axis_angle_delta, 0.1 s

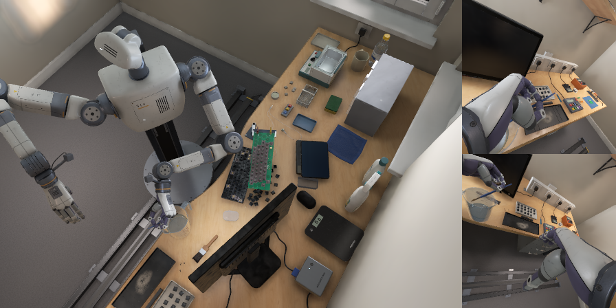R 349 -428 324, 0 0 -100, 100 8 0, 96, tips 15 -12 123, 21 106 124, 4 106 125, -13 107 122, -28 104 102. L 545 -199 249, 36 -80 -47, -91 -41 0, 0, tips 18 -38 106, 19 -52 108, 7 -45 62, -10 -43 56, -22 -42 51. Base. Camera 1024 -62 1568, -42 18 -89, 46 89 -3

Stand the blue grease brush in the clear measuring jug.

right position: 0.0 0.0 0.0; thumb: 0.0 0.0 0.0; middle: 0.0 0.0 0.0; ring: 0.0 0.0 0.0
left position: -0.4 1.0 -4.0; rotation: 0.71 0.70 0.02 0.2; gripper: 0.1; thumb: 0.2 -0.9 -0.4; index: 0.3 1.1 -0.9; middle: 0.0 0.1 0.1; ring: 0.0 0.0 0.0; little: 0.0 0.0 0.0
base: 0.0 0.0 0.0
